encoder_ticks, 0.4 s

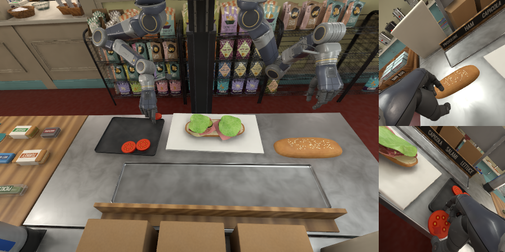R joints 97 68 -136 131 5 -51 63, 334 -226 11, 6 2 -100, 99 9 6, 43, tips 15 8 118, 14 88 120, 6 44 74, -10 41 66, -21 39 59. L joints 79 40 -40 112 45 -101 -8, 403 425 156, 0 -1 -100, -100 -9 0, 18, tips 15 -24 124, 15 -69 125, 6 -43 74, -10 -40 66, -21 -39 60. Torso joints 531. Base. Camera 941 6 617, -67 -7 -74, -5 100 -5
3148,2821,503,3543,2109,1472,2768,43,15,8,118,14,88,120,6,44,74,-10,41,66,-21,39,59,2946,2499,1594,3320,2558,895,1961,18,15,-24,124,15,-69,125,6,-43,74,-10,-40,66,-21,-39,60,531,0,0,2048

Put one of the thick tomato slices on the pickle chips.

3217,2896,422,3502,1939,1747,2793,43,15,8,117,16,87,119,6,44,74,-10,41,66,-21,39,59,2947,2499,1594,3321,2558,895,1961,17,15,-24,124,15,-70,125,6,-43,74,-10,-40,65,-21,-39,60,531,0,0,2048
